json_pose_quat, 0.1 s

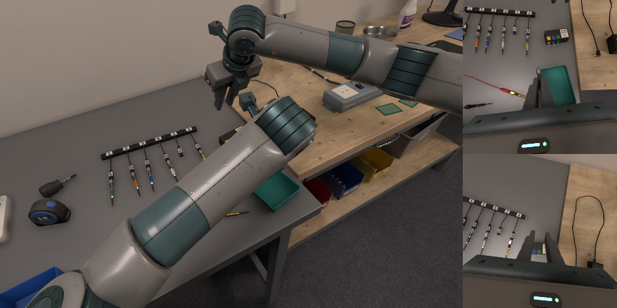R 816 -187 127, 46 -6 -89, -14 -99 0, 27. L 607 -81 88, 47 -13 -87, -10 -99 9, 7. Camera 312 175 548, 56 -42 -71, -64 -77 -5
{"right": {"position": [0.816, -0.187, 0.127], "rotation": [0.017, 0.969, -0.067, 0.236], "gripper": 0.027}, "left": {"position": [0.607, -0.081, 0.088], "rotation": [0.058, 0.967, -0.038, 0.246], "gripper": 0.007}}

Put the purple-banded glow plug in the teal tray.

{"right": {"position": [0.806, -0.234, 0.126], "rotation": [0.010, 0.971, -0.042, 0.236]}, "left": {"position": [0.588, -0.135, 0.073], "rotation": [0.018, 0.960, -0.032, 0.279], "gripper": 0.000}}
